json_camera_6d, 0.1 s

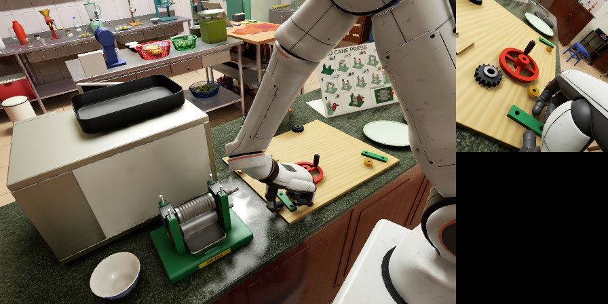R 183 161 837, 12 81 58, 91 -32 27, 17, tips 24 39 154, 24 94 156, 9 62 105, -14 57 94, -30 56 85. Base. Camera 626, -9 -82 -56
{"arm": {"position": [0.183, 0.161, 0.837], "rotation": [-0.405, -0.492, 0.770, 0.907, -0.323, 0.270], "gripper": 0.017, "thumb": [0.024, 0.039, 0.154], "index": [0.024, 0.094, 0.156], "middle": [0.009, 0.062, 0.105], "ring": [-0.014, 0.057, 0.094], "little": [-0.030, 0.056, 0.085]}, "base": [0.000, 0.000, 0.000]}

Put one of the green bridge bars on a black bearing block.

{"arm": {"position": [0.184, 0.162, 0.837], "rotation": [-0.404, -0.491, 0.772, 0.907, -0.324, 0.269], "gripper": 0.012, "thumb": [0.025, 0.043, 0.155], "index": [0.024, 0.091, 0.157], "middle": [0.009, 0.062, 0.106], "ring": [-0.014, 0.057, 0.094], "little": [-0.029, 0.056, 0.084]}, "base": [0.000, 0.000, 0.000]}
